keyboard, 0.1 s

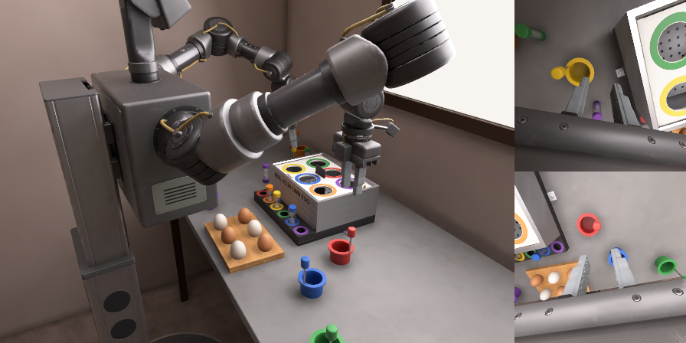R 215 414 782, 0 100 0, 43 0 -90, 33. L 128 500 1294, 18 98 -2, -12 0 -99, 33. Base. Camera 1459, -1 43 90, 100 2 0

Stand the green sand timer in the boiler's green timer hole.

L> d10 f1 w22 e2 l1
